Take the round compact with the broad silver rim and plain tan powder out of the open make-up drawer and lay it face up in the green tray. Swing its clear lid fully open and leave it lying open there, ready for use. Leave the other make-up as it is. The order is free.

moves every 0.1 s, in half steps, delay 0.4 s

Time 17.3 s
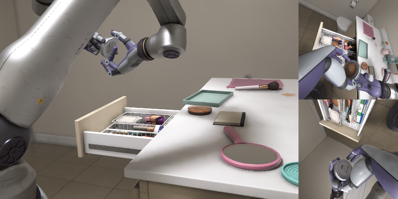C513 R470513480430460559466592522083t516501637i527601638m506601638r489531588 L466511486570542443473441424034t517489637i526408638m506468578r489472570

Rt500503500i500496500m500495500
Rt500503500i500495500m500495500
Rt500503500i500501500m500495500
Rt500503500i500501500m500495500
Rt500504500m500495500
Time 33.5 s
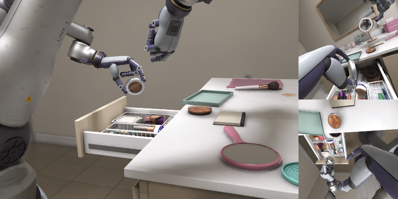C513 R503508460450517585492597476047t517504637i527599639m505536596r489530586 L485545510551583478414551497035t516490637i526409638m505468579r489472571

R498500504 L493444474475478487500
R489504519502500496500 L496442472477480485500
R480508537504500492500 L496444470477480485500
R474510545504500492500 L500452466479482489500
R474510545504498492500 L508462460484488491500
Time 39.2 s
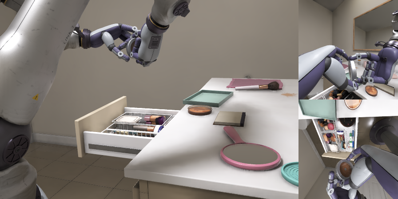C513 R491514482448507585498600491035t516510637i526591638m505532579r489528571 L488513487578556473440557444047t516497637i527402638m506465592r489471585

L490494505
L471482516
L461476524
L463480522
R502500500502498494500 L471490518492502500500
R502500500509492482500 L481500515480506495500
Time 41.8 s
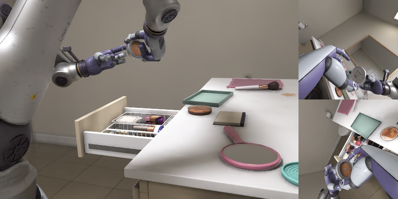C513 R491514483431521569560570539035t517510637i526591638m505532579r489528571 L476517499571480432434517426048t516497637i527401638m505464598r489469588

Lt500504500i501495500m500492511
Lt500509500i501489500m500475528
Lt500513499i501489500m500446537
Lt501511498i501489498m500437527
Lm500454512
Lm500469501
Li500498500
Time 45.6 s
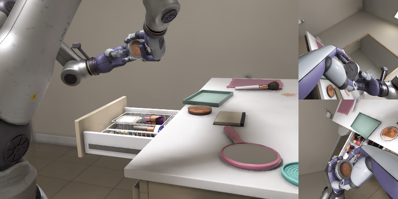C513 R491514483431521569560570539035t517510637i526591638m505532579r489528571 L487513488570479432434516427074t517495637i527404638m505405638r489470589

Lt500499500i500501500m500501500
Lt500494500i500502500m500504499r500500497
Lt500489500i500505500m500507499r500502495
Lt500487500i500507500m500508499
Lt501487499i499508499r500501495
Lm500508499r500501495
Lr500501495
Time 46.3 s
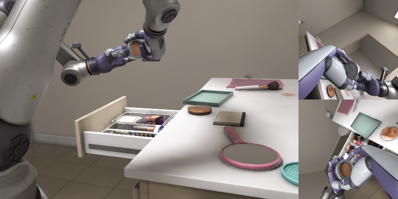C513 R491514483431521569560570539035t517510637i526591638m506532579r489528571 L487513488570479432434516427066t517492637i526409638m506409638r489470587

Lr500501495
Lr500501495
Lr500501495
Lr500500495
hold
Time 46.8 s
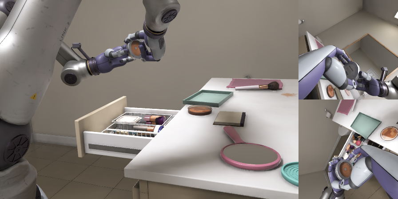C513 R491514483431521569560570539035t517510637i526591638m505532579r489528571 L487513488570479432434516427065t517491637i526410638m505410638r489472579

Lr500499497
hold
hold
hold
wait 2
Lt500493500i500503500m500504499
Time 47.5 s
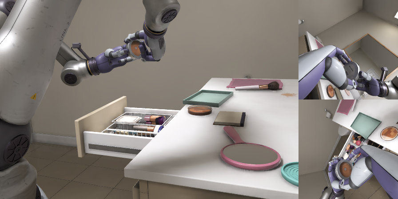C513 R491514483431521569560570539035t517510637i526591638m506532579r489528571 L487513488570479432434516427066t517492637i526410638m506409638r489472571

Lt500501500i500501500m500501500
Li500499500m500499500
Lt500502500i500498500m500498500
Lt500502500i500498500m500498500
Lt500503500i500497500m500497500
Li500497500m500497500
Lt500501500i500497500m500497500r500500502
Lt500499500i500497500r500499509
Lm500498500r500499510
L502498500m500499500r500498510
L502498498r500498509
hold
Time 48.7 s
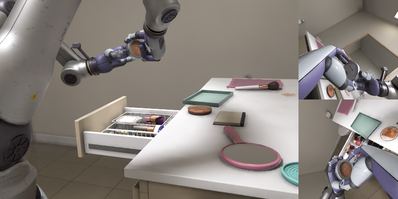C513 R491514483431521569560570539035t517510637i526591638m506532579r489528571 L487513488570479432434516427074t517495637i526405638m506405638r489472571

Lr500499504
Lr500500502
hold
hold
Lt500495500i499505500m500505500
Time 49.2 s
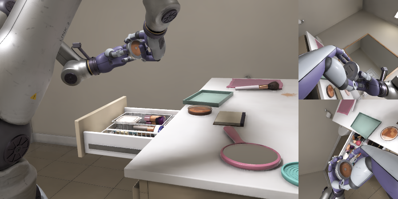C513 R491514483431521569560570539035t517510637i526591638m505532579r489528571 L488513488570479432434516427075t517494637i527403638m506403638r489470586

hold
Lt500495500i500505500m500505500
Lt500501500i500505500m500505500
Li500505500m500501500
Lt500497500i500501500m500501500
Lt500490500i500501500m500502499r500501497
Lt501485500i500504500m500506499r500502495
Lt501485500i500506500
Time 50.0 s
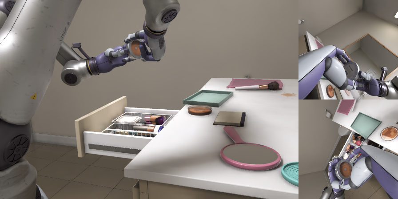C513 R491514483431521569560570539035t517510637i526591638m506532579r489528571 L488513488570479432434516427067t517492637i526409638m505409638r489469588

Rt501513500 Lt501486499i499507500m500508499r500501495
R500500500 Lr500501495
Lr500501495
Lt500486499r500501495
Rt500507500i499493500 Lr500501495
Rt500500499i500499500 Lr500501495
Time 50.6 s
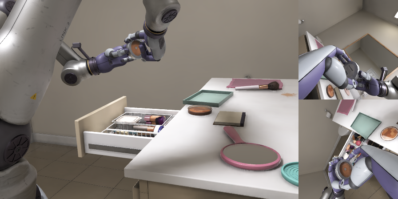C513 R491514483431521569560570539035t517510637i526591638m505532579r489528571 L488513488570479432434516427065t517490637i526409638m505408638r489471583

Rt500499500i500501500 Lr500500495
Rt500498500i500501500
Rt500498500i500502500
Rt500497500i500503500
Rt500492500i501509500m500501508r500500507
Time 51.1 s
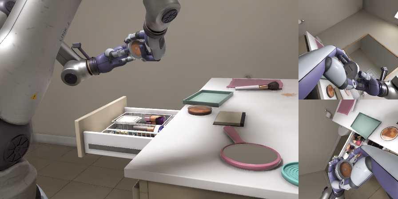C513 R491514483431521569560570539036t517509637i526592639m505532579r489528571 L488513488570479432434516427064t516490637i526409638m506409638r489473575

Rt500492500i501510500m500502510r500501510
Ri501507500m500502510r500501510
Rm500503510r500502510
Rm500503509r500502508
Rt500499500m500502508
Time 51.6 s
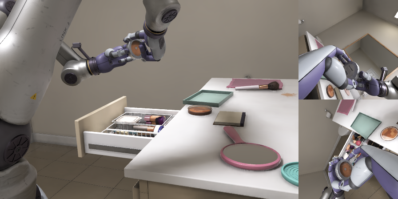C513 R491514483431521569560570539043t516505637i527596639m505532580r489528572 L488513488570479432434516427064t516490637i526409638m506409638r489472572

Rr500501503
hold
hold
R500500500491502510500
R498498500481506517500
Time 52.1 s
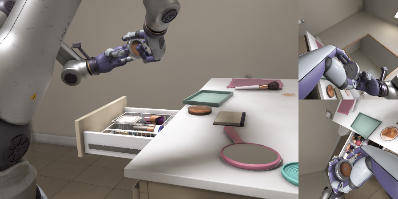C513 R491514483431521569560570539054t516499637i527603639m506536596r489530587 L488513488570479432434516427064t516490637i526409638m506409638r489472572

R498498500477506521500
R500498500477508521500
R500500500477508521500
R498498500477506521500
R500498500477506521500
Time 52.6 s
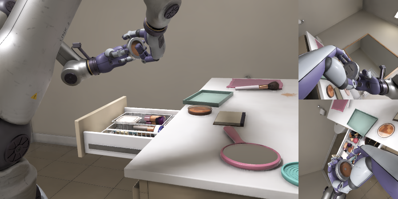C513 R490514483431522569555578530055t516498637i527603639m506536598r489531588 L488513488570479432434516427064t516490637i526409638m506409638r489472572

R500498500477508521500
R500498500477508521500
R498498500477506521500
R498498500477506521500
R500498500477506523500
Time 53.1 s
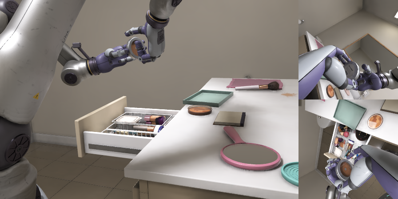C513 R491513483431523569539592508055t516498637i527603639m506536598r489531588 L488513488570479432434516427064t516490637i526409638m505409638r489472572

R500498500479508523500
R500498502479508521500
R498498500477506521500
R500500500479506519500
R500500500487504511500
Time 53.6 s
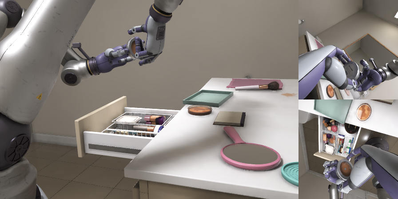C513 R491513483432525569519597484055t516498637i527603639m506536598r489531588 L488513488570479432434516427064t516490637i526409638m505409638r489472572

hold
hold
hold
hold
hold
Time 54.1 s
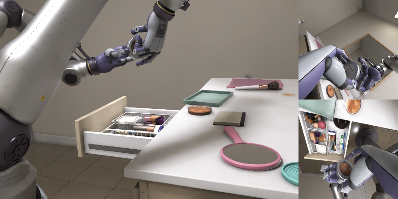C513 R490512483432526568503594467055t516498637i527603639m505536598r489531588 L488513488570479432434516427064t516490637i526409638m505409638r489472572

hold
Rt500505500i500497500 Lt502476497i499512498m500512497r500499500
R500502500 Lt503463492i499519497m500519495
Rt500505500i500496500 Lt504459491i498520497m500521495
Rt500505500i500497500 Lt503458491i498522497m500522495r500500499
Rt500505500i500496500
Rt500505500 Lt503459490m500522494
Rt500505500i500496500 Lt503458490
Rt500499500i500496500
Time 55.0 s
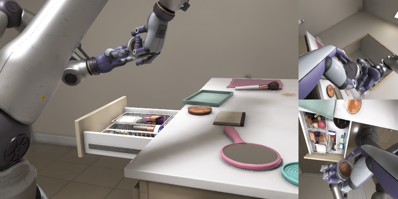C513 R490513483432526568504594467048t517503637i527600639m505536598r489531588 L488513488570479432434516427063t517489637i526410638m506409638r489472572

Rt500499500
Ri500496500
Ri500496500
Ri500496500
Rt500508500i500494499r500500499
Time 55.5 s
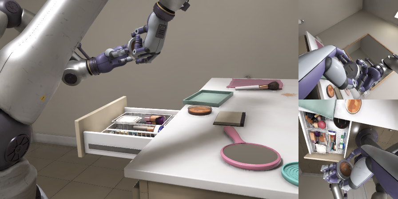C513 R490513483432526568504594467041t517507637i526594638m506536598r489531588 L488513488570479432434516427063t517489637i526410638m505410638r489472571

Rt501524498i498479497m500499496r500499496
Rt502538494i497466492m500498495r500498495
Rt503540492i497462490m500498495r500499495
Rt504541491i497459488m500498495r500499495
Ri496458488m500498495r500499495
Rm500498495r500499495
Rm500499495r500499495
Ri497459488m500499495r500499495
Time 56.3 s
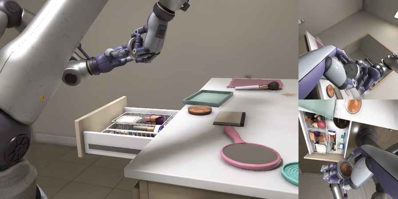C513 R490513483432526568504594467035t516511637i526590638m505534594r489529583 L488513488570479432434516427063t517489637i526411638m506410638r489472571

R502500498m500499495r500499495
Rm500499495r500500495 L498500504
R504500496
Rm500500496 L498502506
R506498494 L496502506
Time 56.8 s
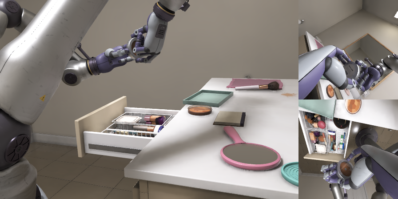C513 R490513483432526568503594467033t515511637i526590638m505532586r489528576 L488513488570479432434516427063t517489637i526411638m506410638r489472571

R506498494
L496500508
hold
hold
R508498492 L494502508
L493502510
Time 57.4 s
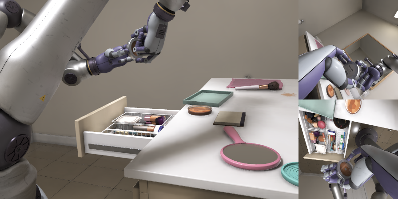C513 R490513483431526568503594467033t515511637i526591638m506531579r489528571 L488513488570479432434516427063t516489637i526411638m506410638r489472571

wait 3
R511496491 L493502510
L493502512
hold
Rt506540491m500501499
hold
hold
R513498491 L491502512
R513498489 L491504514
hold
L491502514
hold
hold
R515496489
L489502515
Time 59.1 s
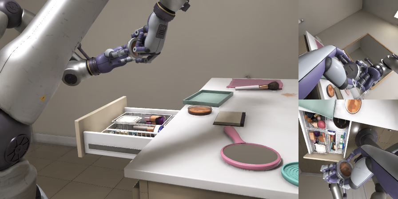C513 R490513483431526568503594467034t517511637i526591638m505532579r489528571 L487513488570479432434516427063t517489637i526411638m505410638r489472571

R515496489t503541490
hold
hold
R517496487 L489504515
R517496485 L489504517
hold
L489504517
hold
hold
L487504517
R519496485 L487504519
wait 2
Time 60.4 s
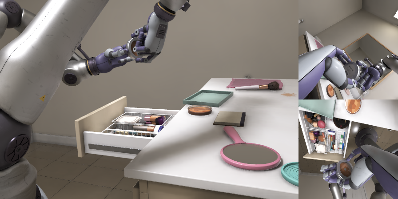C513 R490513483431526568503594467034t516511637i526591638m505532579r489528571 L487513488570479431433517427063t517489637i526411638m506410638r489472571

Lt502476491i498520495m500519495
Lt500488497i499514497m500513498
Rt509540491 Lt496521509i501493503m500492506r500497517
Lt497519510i500495504m500492507
Lt498514507i500497502m500495505
R500500500 L500500500t500501502i500502501r500499505
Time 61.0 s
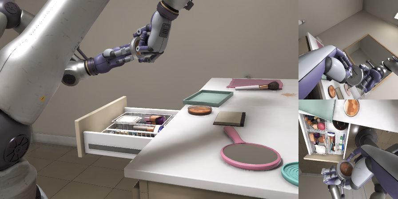C513 R493512481432526568504594467033t512512636i526591638m506532579r489528571 L485514490570478432434516427000t520447627i524434635m505433632r489472571

Lt500495500i500505500m500504500
Lt500495500m500504500
Li500505500m500504500
Lt500497500i500505500m500504500
Rt509540491 Lt500497500i500505500m500504500
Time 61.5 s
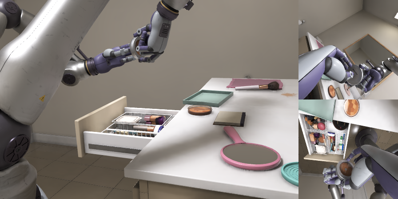C513 R493512481432526568504594467033t513512636i526591638m506532579r489528571 L485514490570478432434516427014t517462636i524432638m505432638r489469588

Lt500497500i499505500m500504500
Lt500507500i501494500m500496500
Lt500513500i501488500m500489500
Lt501513500i502484500m500485500
Lt500518500i501485500m500483500
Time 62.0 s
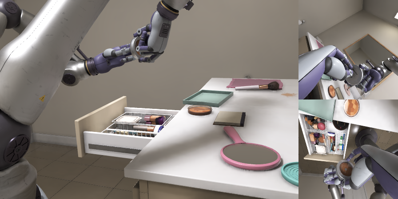C513 R493512481432526568504594467033t514512636i526591638m506532579r489528571 L485514490570479432434516427001t517456637i523439638m505438638r489469588

Lt499521500i501485500m500483500
Lt499522500i502481500m500486500
Lt500518500i502480500m500484501
Lt500517500i502482499m500482500
Lt500518500i502482500m500480500
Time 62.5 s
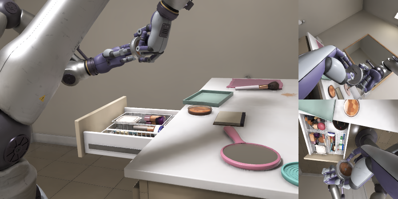C513 R493512481432526568504594467033t515512637i526591638m505532579r489528571 L485514490570478432434516427029t517470637i525425638m505424638r489469588

Lt501514500i501486500m500481499
hold
R500500506500502500500 L500500506502500500500t500496500i500503500m500504500
R501500518502506500500 L501500518506500498500t499495500i500504500m500505500
R500500530504508498500 L502498530510498499500m500505500
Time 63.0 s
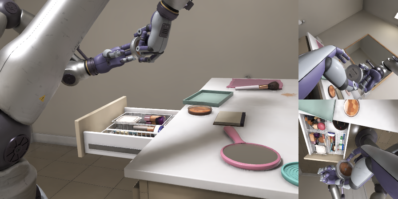C513 R493512481432526568504594467033t515512637i526591638m505532579r489528571 L485514490570478432434516427087t516500637i527397638m506397638r489469588

R502502534504508498500 L504498532510498499500t500497500i500502500m500505500
R500502534504508498500 L504498532512500499500t500498500i500503500
R500502532504510498500 L504500532512500499500i500503500
R500498532504510498500 L502498534510498497500i500503500
R502500534504510500500 L502500534510498497500t500496500i500499500m500502500r500500499
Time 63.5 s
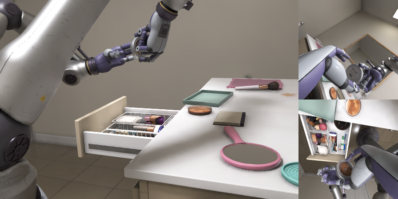C513 R493512485434526571503595469033t515512637i526591638m506532579r489528571 L486514494570481432434520427094t516503637i528392638m505392638r489469588

R502502534504510500500 L502498532512498499500t500500499m500501500r500501500
R500502532504510498500 L504498532512498499500t500498500i500500499m500502500r500500499
R500500528504508498500 L505498526510498499500t500502500i500502500m500499500r500500501
R501500516 L508500508
L512498493i500501500
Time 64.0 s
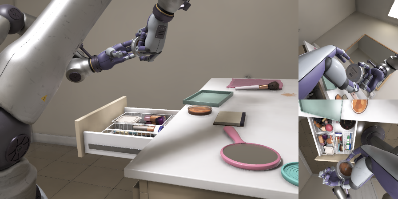C513 R494512494441524577502596472033t515512637i526591638m506532579r489528571 L487514503570487430435529429087t517500637i527396638m505397638r489469588

L513498487
L513498487
L513498487
L511498489
L504500494
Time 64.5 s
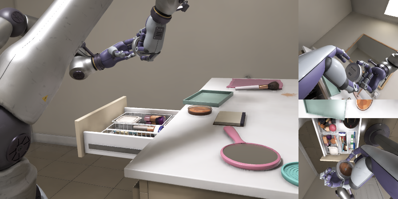C513 R494513500445522581501597474033t515512637i526591638m505532579r489528571 L489513507571491430436534431087t516500637i527397638m506397638r489469589

hold
L500500500
hold
hold
hold
